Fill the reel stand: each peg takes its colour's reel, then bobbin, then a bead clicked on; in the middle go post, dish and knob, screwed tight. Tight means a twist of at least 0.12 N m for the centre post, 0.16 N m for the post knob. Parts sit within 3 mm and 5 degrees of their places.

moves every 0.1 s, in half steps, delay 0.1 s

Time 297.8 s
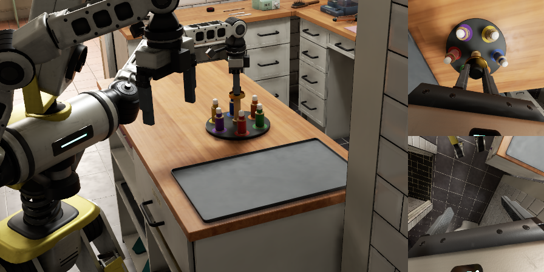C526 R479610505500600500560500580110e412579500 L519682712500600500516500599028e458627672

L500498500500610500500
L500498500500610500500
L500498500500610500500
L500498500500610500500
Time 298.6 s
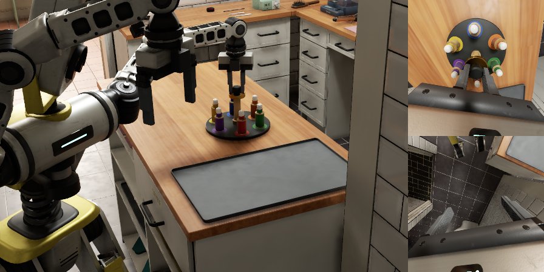C526 R479610505500600500560500580110e412579500 L519682712500600500597500475028e458630673

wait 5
L500496500
hold
hold
L500496500501454498510
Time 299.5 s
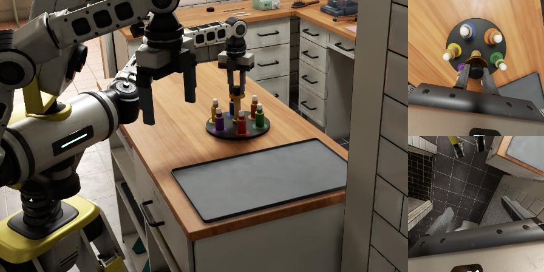C526 R480610505500600500560500580110e412579500 L519682712500600500591500458028e458630673

L500496500500408500500e499490497
L500496500500392500500
L501500498500392500500
L500502500500390500500
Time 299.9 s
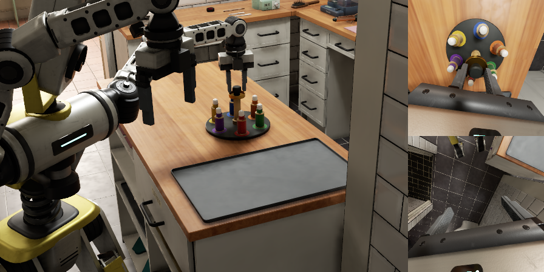C526 R479610505500600500560500580110e412578499 L519682712500600500598500522038e458629673

L500502500500390500500
L500500500500390500500e503488497
L500500500500390500500
L498500499500390500500
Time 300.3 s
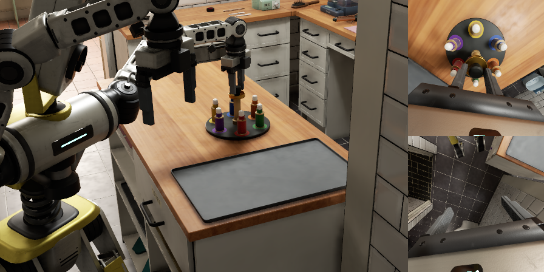C526 R479610505500600500560500580110e412578500 L519682712500600500549500587038e458627672

L500500500498390499500
L500500500498390499500
L500500500500390500500
L500498500500390500500
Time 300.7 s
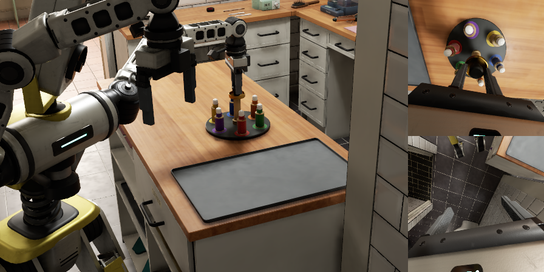C526 R479610505500600500560500580110e412579500 L519682712500600500468500595038e459626672

L500498500500390500500e504486495
L500500500500390500500
L500500500500390500500
L500500500498392499500
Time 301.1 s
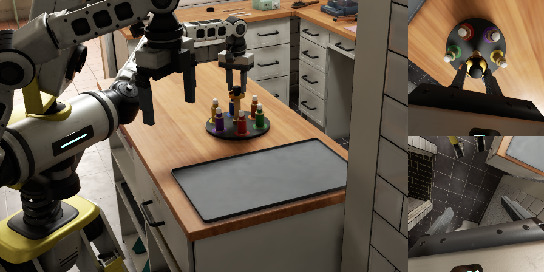C526 R479610505500600500560500580110e412579500 L519682712500600500408500540038e459623671

L500500500500392500500
L500500500500390500500e504486495
L500500500500390500500
L500500500500390500500
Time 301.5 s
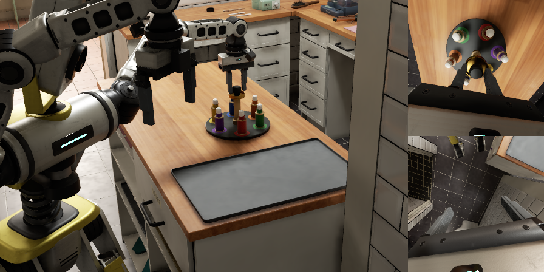C526 R479610505500600500560500580110e412579500 L519682712500600500409500459038e460621670

L500500500500390500500
L500500500500390500500
L500500500500398500500e505484491
L500500500500436500500
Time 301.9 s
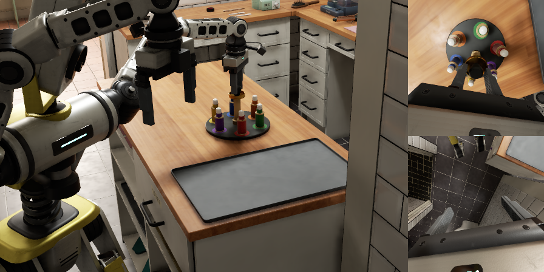C526 R479610505500600500560500580110e412578500 L519682712500600500469500405038e461619669

hold
hold
hold
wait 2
L500502500
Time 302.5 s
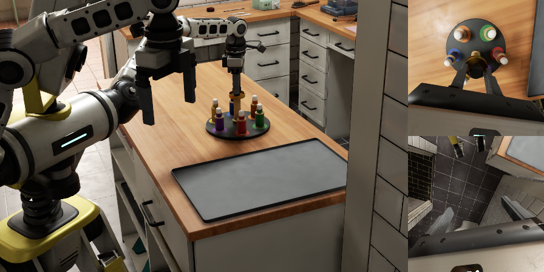C526 R479610505500600500560500580110e412578500 L519682712500600500486500401038e462617669

hold
hold
hold
L500500500500546500484
L500500500500592500500
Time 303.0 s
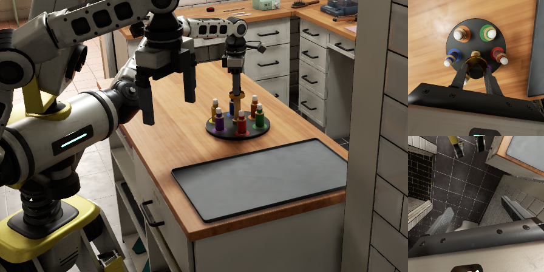C526 R479610505500600500560500580110e412578499 L519682712500600500486500401038e462617669

L500500500500608500500
L500500500500610500500
L500500500500610500491
L500500500500610500500
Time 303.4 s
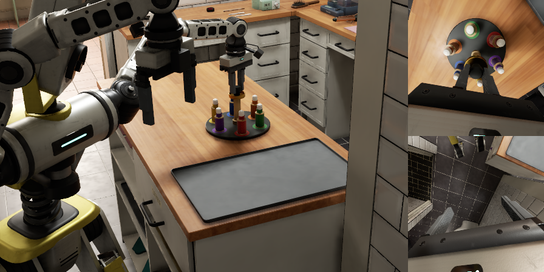C526 R479610505500600500560500580110e412578499 L519682712500600500422500438028e460620670

L500500500500610500500
L500500500500610500500e497504501
L500500500500610500500
L500500500500610500500
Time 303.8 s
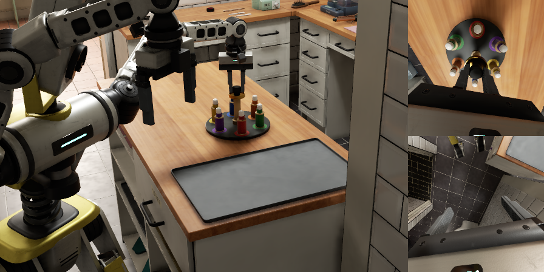C526 R479610505500600500560500580110e412578500 L519682712500600500401500516028e459622671

L500500500500610500500
L500500500500610500500
L500500500500610500500
L500500500500610500500
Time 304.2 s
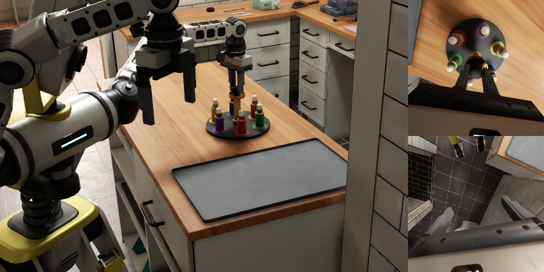C526 R479610505500600500560500580110e412579500 L519682712500600500446500584028e459625672

L500500500500610500500
L500500500500610500500
L500500500500610500500
L501500498500610500500e500500500
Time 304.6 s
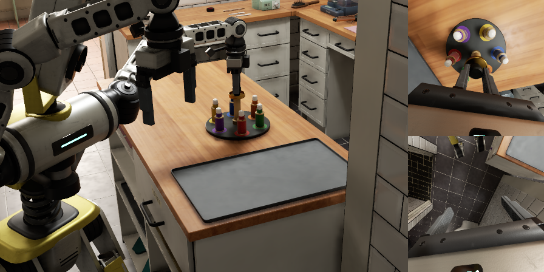C526 R479610505500600500560500580110e412579500 L519682712500600500526500596028e458627672

L501500498500610500500
L500500500500610500500
L500500500500610500500
L500500500500610500500
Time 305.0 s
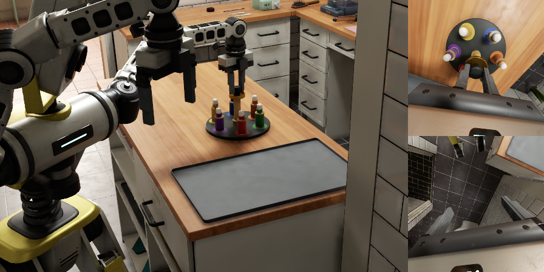C526 R479610505500600500560500580110e412578500 L519682712500600500589500545028e458628673

L501500498500610500500
L501500498500602500500
L500500500500564500500
L500500500500522500500
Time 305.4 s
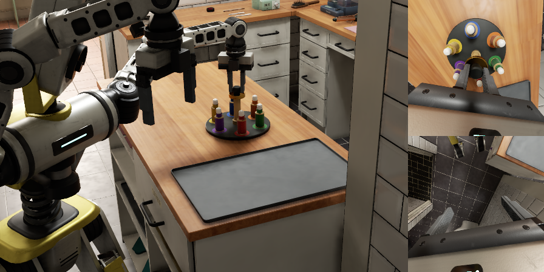C526 R479610505500600500560500580110e412578500 L519682712500600500592500461028e458630673

hold
hold
L500500500500458500510
L500500500500414500500
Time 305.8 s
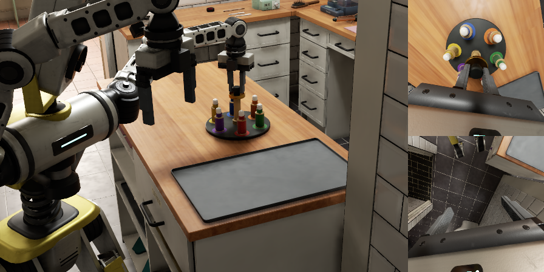C526 R479610505500600500560500580110e412578500 L519682712500600500590500457028e458630673

L500500500500398500500
L500498500500398500500e499488497
L500498500500398500500
L500500500500398500500
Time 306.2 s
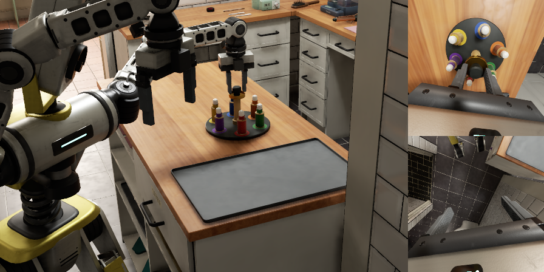C526 R479610505500600500560500580110e412578500 L519682712500600500597500526038e458629673

L500502500500400500500
L500500500500400500500
L500500500500398500500
L500500500500398500500
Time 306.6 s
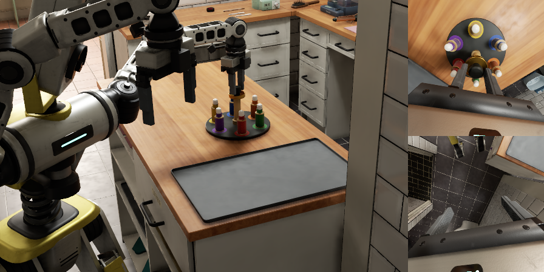C526 R479610505500600500560500580110e412578500 L519682712500600500551500586038e458627673

L500500500500398500500e503488497
L500500500500398500500
L500498500500400500500
L500498500498400499500
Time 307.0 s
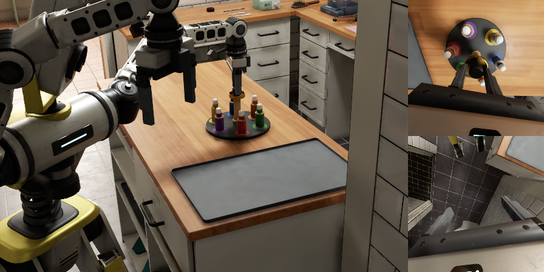C526 R479610505500600500560500580110e412578500 L519682712500600500476500597038e459625672

L500500500498398499500
L498502499500398500500
L500500500500398500500e502484494
L500500500500398500500
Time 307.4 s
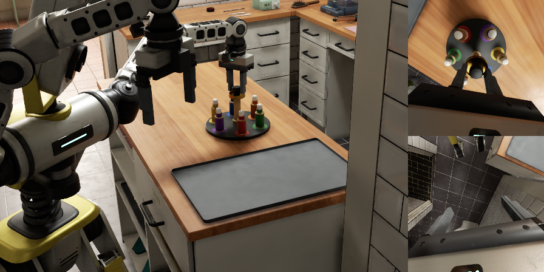C526 R479610505500600500560500580110e412578500 L519682712500600500415500553038e459624672

L500500500500398500500
L500500500500400500500
L500500500500400500500
L500500500500398500500
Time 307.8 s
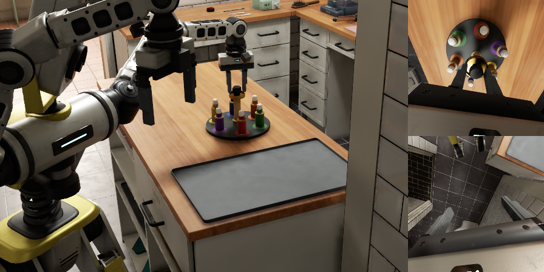C526 R479610505500600500560500580110e412578500 L519682712500600500402500479038e460621671

L500500500500398500500
L500500500500398500500
L500500500500400500500e507484492
L500500500500406500500
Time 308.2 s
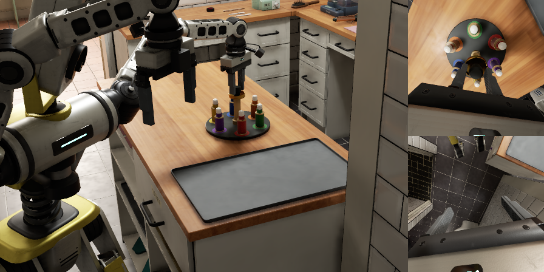C526 R479610505500600500560500580110e412578500 L519682712500600500445500416038e461620670

L500500500500442500500
L500500500500480500500
hold
hold
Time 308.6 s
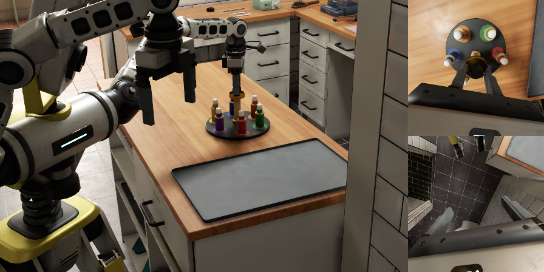C526 R479610505500600500560500580110e412578500 L519682712500600500487500401038e462618669

L500500500500548500484
L500500500500594500500
L501500498500608500500
L501500498500610500500
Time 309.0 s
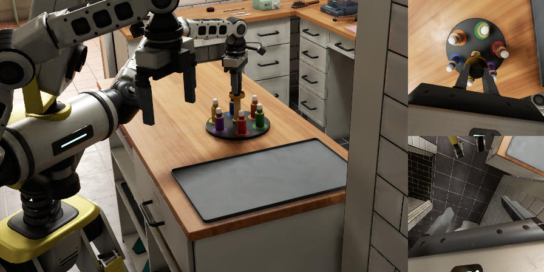C526 R479610505500600500560500580110e412578500 L519682712500600500454500411028e461619669

L501500498500610500491
L501500498500610500500
L501500498498610499500
L501500498498610499500e499506502
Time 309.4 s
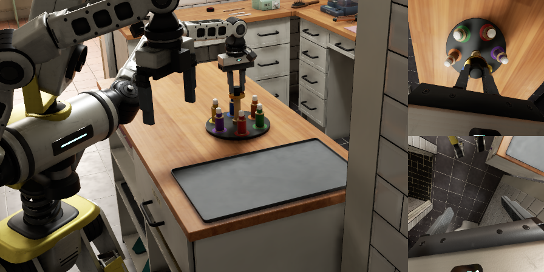C526 R479610505500600500560500580110e412578500 L519682712500600500403500474028e459622671

L501500498500610500500
L500500500500610500500
L500500500500610500500
L500500500500610500500
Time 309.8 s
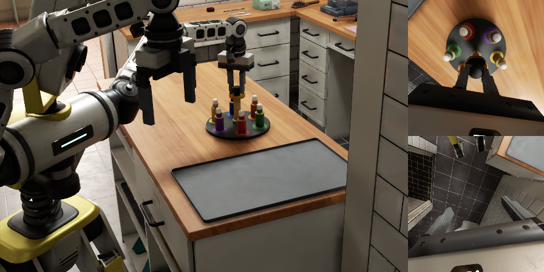C526 R479610505500600500560500580110e412578500 L519682712500600500416500555028e459624671

L500500500500610500500
L500500500500610500500
L500500500500610500500
L500500500500610500500
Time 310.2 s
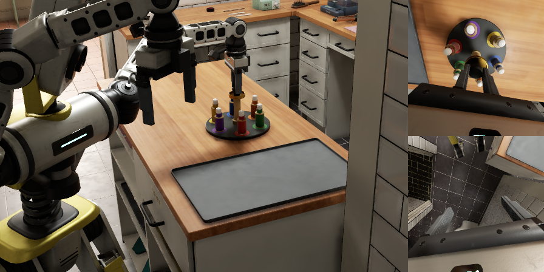C526 R479610505500600500560500580110e412578500 L519682712500600500484500599028e458626672

L500500500500610500500
L500500500500610500500e500500500
L500500500500610500500
L500500500500610500500
